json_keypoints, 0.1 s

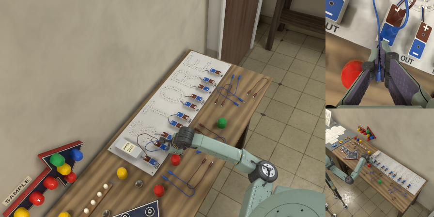R 705 -302 843, 42 -7 -90, 38 -90 24, 1. Base. Camera 240 278 2102, 40 -48 -78, -83 -55 -8
{"arm": {"points": [655.0, -294.3, 951.3, 701.6, -292.9, 840.2, 709.4, -311.6, 845.3]}, "base": [0.0, 0.0, 0.000]}

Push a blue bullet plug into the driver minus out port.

{"arm": {"points": [654.9, -294.2, 951.3, 697.6, -283.5, 837.7, 713.3, -321.1, 847.8]}}
